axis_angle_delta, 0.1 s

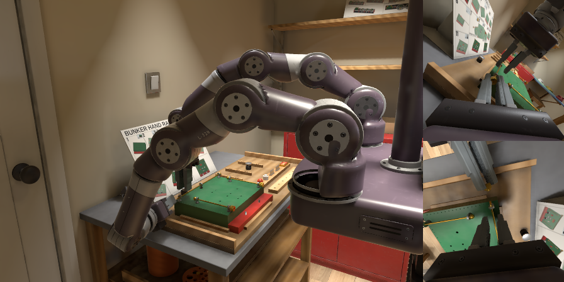R 537 11 110, 0 0 -100, 100 0 0, 20. L 536 92 89, 23 -97 -7, -85 -23 48, 15. Base. Camera -58 747 494, 53 -81 -24, -84 -54 -3

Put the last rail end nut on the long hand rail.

right position: 0.0 0.0 0.0; rotation: 0.98 -0.17 -0.14 0.1
left position: 0.2 -0.5 -0.6; rotation: -0.12 -0.71 -0.70 14.5; gripper: 0.0
base: 0.0 0.0 0.0
